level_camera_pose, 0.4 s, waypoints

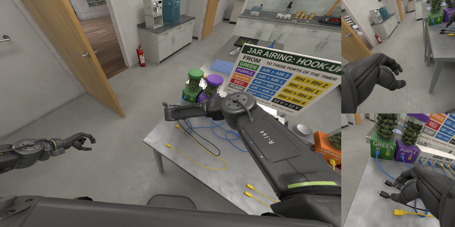R 54 586 468, -17 93 33, 89 0 46, 21, tips 13 23 105, 20 56 105, 5 56 105, -8 34 55, -18 33 50. L -379 514 232, 38 93 1, 2 0 -100, 21, tips 12 -22 105, 20 -56 106, 5 -56 105, -8 -34 56, -18 -33 50. Base. Head 4 50. Camera 654, 0 77 64, 100 0 0
R513647367483593533589500546021t500500500i500500500m500500500r500500500l500500500 L405628308538593501502500400021t500500500i500500500m500500500r500500500l500500500 B500500500 E500500

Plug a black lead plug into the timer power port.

R511659372482593533587500549020t500502500i500499500m500499500 Li499499500r500500499l501500499
